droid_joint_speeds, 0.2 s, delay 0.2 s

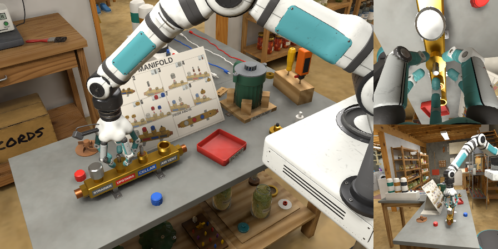R joints -42 55 78 0 47 102, 531 428 120, 0 0 -100, 51 -86 0, 48, tips 0 -32 146, 31 -10 146, 19 25 146, -18 26 146, -30 -10 146. Torso joints 783. Base. Camera -231 634 783, 70 -41 -59, -53 -85 -4

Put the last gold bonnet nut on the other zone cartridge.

[0.06, -0.64, 0.90, -0.01, -0.58, -0.36, 0.62, 0.000, 0.000, 0.000, 0.000, 0.000, 0.000, 0.000, 0.000, 0.000, 0.000, 0.000, 0.000, 0.000, 0.000, 0.000, 0.000, 0.000, 0.000, 0.00]
